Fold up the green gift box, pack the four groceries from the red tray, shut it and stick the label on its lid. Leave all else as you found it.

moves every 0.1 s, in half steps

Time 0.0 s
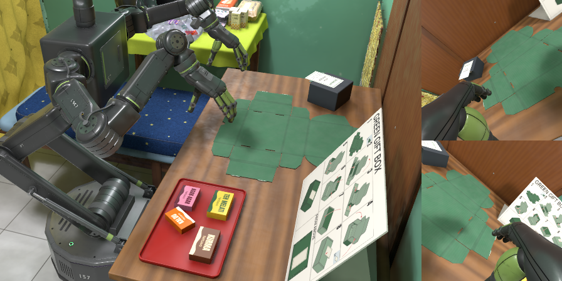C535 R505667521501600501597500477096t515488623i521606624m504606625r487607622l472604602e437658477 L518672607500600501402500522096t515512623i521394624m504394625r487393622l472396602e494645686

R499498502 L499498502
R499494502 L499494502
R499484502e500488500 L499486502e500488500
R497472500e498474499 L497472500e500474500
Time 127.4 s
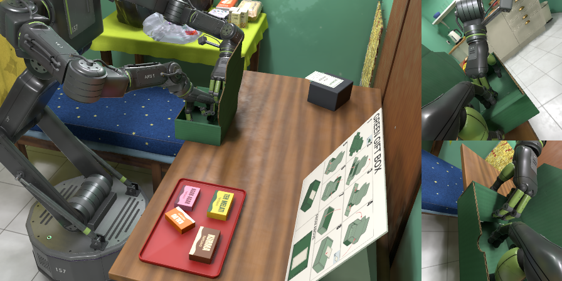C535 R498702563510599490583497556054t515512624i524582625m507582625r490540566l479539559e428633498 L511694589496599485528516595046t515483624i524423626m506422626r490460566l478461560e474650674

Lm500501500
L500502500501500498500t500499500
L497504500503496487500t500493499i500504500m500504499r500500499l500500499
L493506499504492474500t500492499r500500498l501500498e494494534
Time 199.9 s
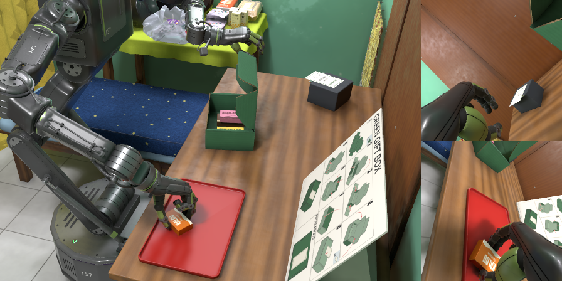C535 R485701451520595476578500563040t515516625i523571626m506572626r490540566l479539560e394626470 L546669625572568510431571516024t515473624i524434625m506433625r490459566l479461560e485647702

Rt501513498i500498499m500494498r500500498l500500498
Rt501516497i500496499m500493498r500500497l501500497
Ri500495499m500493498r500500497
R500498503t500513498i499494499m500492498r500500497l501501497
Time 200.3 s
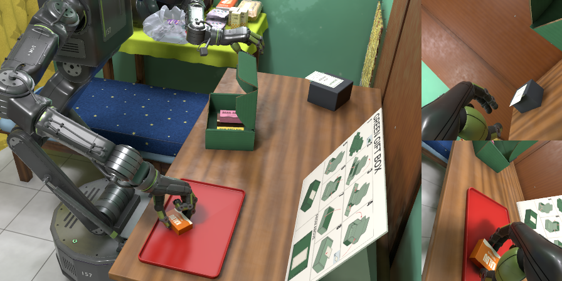C535 R485701451520595476578500563037t516520624i524572625m506571625r490540563l479539557e394626470 L546669625572568510431571516024t515473624i524434625m506433625r490459566l479461560e485647702

Rr500500497
Rr500500497l500500498
Rr500500497l500500498
R499482504
R498442514r500501497l500501498
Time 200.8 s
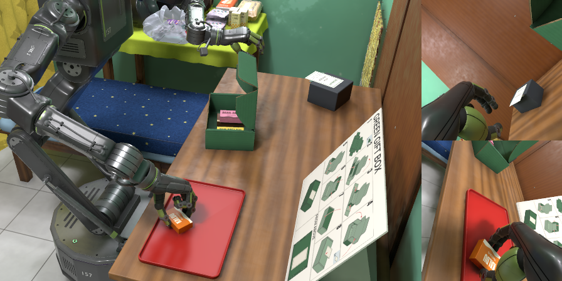C535 R485698452519595476578500563037t515519624i523571625m506570625r491540559l479540553e394626470 L546669625572568510431570516024t515473624i524434625m506433625r490459566l479461560e485647702

R499414528500498500500
R506418548500492500500
R519438567500486500500r499501499l500501499
R529458582500482500500
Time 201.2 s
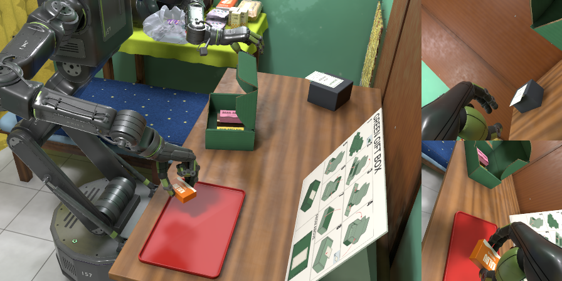C535 R487684461521595477574500567037t515519624i523571625m506570625r490541557l479541552e390622470 L546668625572568510431571516024t515473624i524434625m506433625r490459566l479461560e485647702

R536470593500478500500
R536476595500478500500r500502499l500501499
R536478598500478500500
R533482598500476500500e545510500
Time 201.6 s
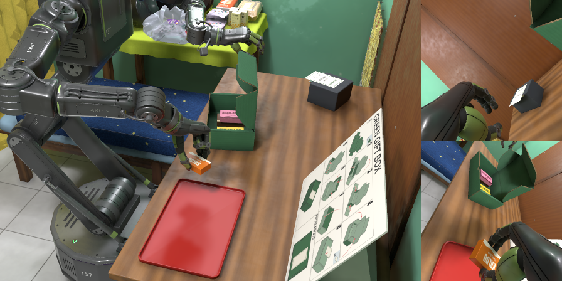C535 R496678484524595481560500580037t515519624i523571625m506570625r490543556l478542551e397624470 L546669625572568510431571516024t515473624i524434625m506433625r490459566l479461560e485647702

R532486600501476498500e550506501
R532490600501478498500
R531496601500478500500
R525496599500478500500
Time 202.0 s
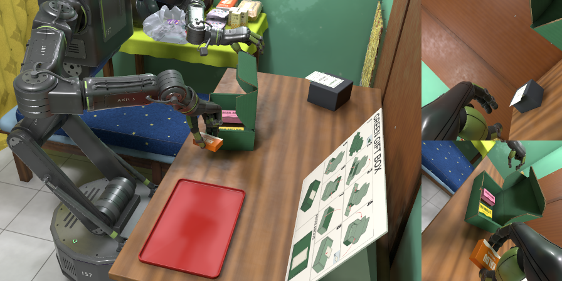C535 R503677506527595486546500589037t515519624i523571625m506570625r490543556l478542551e409627470 L546669625572568510431571516024t515473624i524434625m506433625r490459566l479461560e485647702

R519496602501476498500
R514498603501476498500
R508498603500478500500
R507498604500478500500e564508521
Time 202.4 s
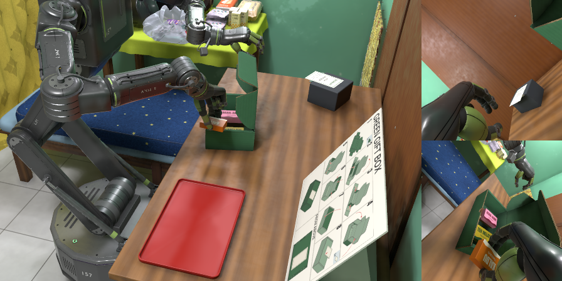C535 R507677529529595491530500596037t515519624i523571625m506570625r490543556l478542551e421630473 L546669625572568510431571516024t515473624i524434625m506433625r490459566l479461560e485647702

R511498600500476500500
R524502588501476498500
R536512569501476498500
R547528541500480500500
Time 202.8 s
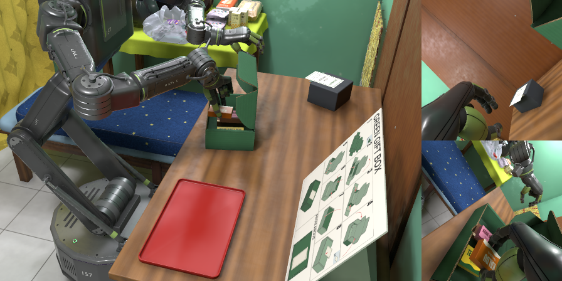C535 R514680546531595497512500599037t515519624i523571625m506570625r490543556l478542551e436633480 L546669625572569510431571516024t515473624i524434625m506433625r490459566l479461560e485647702

R548544518500484500500
R534558506
R517560502
R506552500
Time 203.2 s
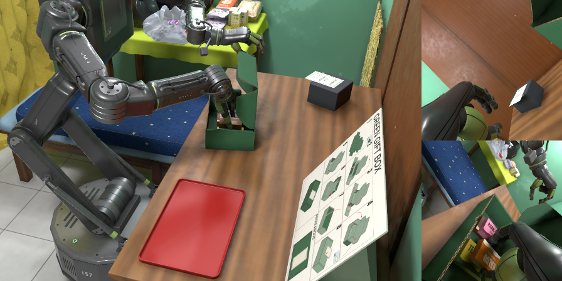C535 R520691548530595498507500600037t515519624i523571625m506570625r490543556l478542551e443640487 L546669625572569509431570516024t515473624i524434625m506433625r490459566l479461560e485647702

R501536498
R500516500
hold
hold
hold
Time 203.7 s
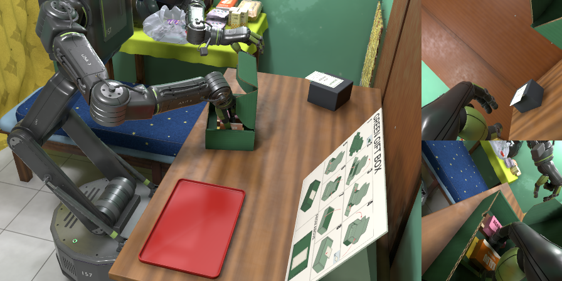C535 R521696548531595498507500600037t515519624i523571625m506570625r490543556l478542551e443642488 L546669625572569509431571516024t515473624i524434625m506433625r490459566l479461560e485647702

hold
hold
R497496497
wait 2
R497498500
hold
Rt500508499i500497500m500495499
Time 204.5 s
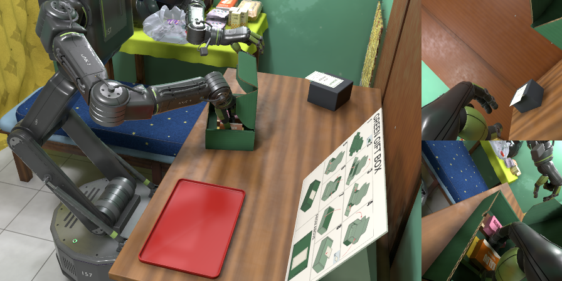C535 R521696547531595498507500600037t515519624i523571625m506570625r490543556l478542551e443642487 L546669625572569509431571516024t515473624i524434625m506433625r490459566l479461560e485647702

Rt500501500i500499500m500499500
Rt500498500i500502500m500502500
Rt500496500i500504500m500504500
Rt500494500i500508500m500509500r500499501l500499501
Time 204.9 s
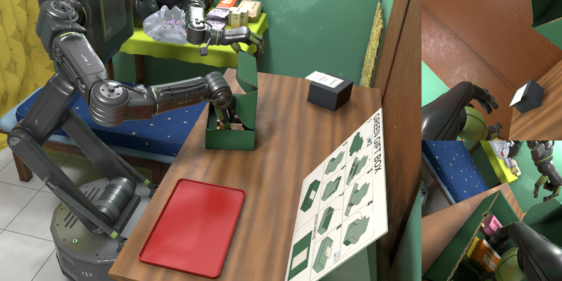C535 R521696547531595498507500600041t515516624i523573625m506573626r490543556l478542551e443642487 L546669625572569509431571516024t515473624i524434625m506433625r490459566l479461560e485647702

Rm500508500r500499502l500500503
Rt500498500r500498506l500499504
Rr500499504l501498506
R496482499t500501500r500498504e503488497
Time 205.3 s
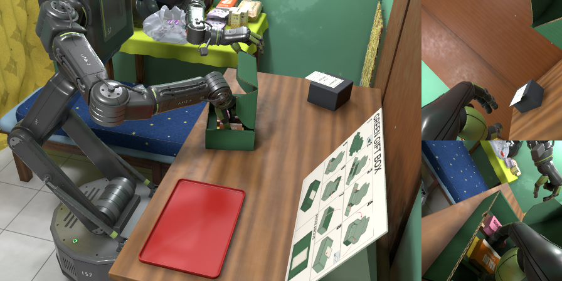C535 R521696547531595498507500600053t515512624i523580625m507581626r490541561l478541555e443642487 L546669625572569509431571516024t515473624i524434625m506433625r490459566l479461560e485647702

R489442498r500498503l500499502e499466486
R474416496499504502500r500499503l500500502
R451422495500512503500
R436438494500520503500r500500502 L511502502498504499500
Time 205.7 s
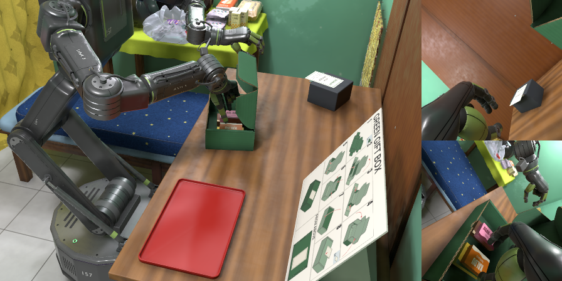C535 R517683547530595497509500600052t515513624i523580625m506581626r490539564l478540558e439635482 L546669625572569509431571516024t515473624i524434625m506433625r490459566l479461560e485647702

R439452494500526506500r500500502 L547512507497518495500
R452458498499532507500r500501501l501499501 L578520515494528489500
R466460499499536510500r500501501 L589526520492532488500
R474458499499536510500 L589528520494532489500e494488513
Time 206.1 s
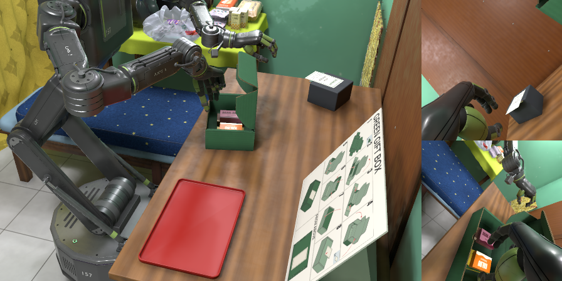C535 R505673545525596491530501595052t515513624i523580625m506581626r490540566l479539559e432629477 L559672626576564497438575523024t515473624i524433625m506433625r490459566l479461560e482644707

R477456499499538510500 L590526518494532489500e503496500
R480458498498536509500 L585522516494530489500
R487462499498530509500 L570522514497526492500
R493466502499526510500 L562520514497522492500e515516473
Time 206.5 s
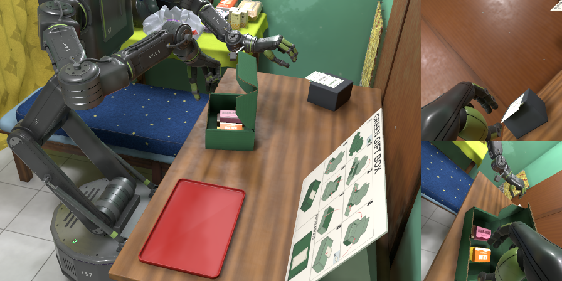C535 R500665545515598484554505584052t515513624i523580625m506581626r490540566l479539560e432624476 L578677629579557477451581533024t515473624i524433625m506433625r490459566l479461560e483646705

R497464503499526510500 L549516511497518495500
R500456506499530510500 L527508505
R505450507498534511500
R505446507498536514500
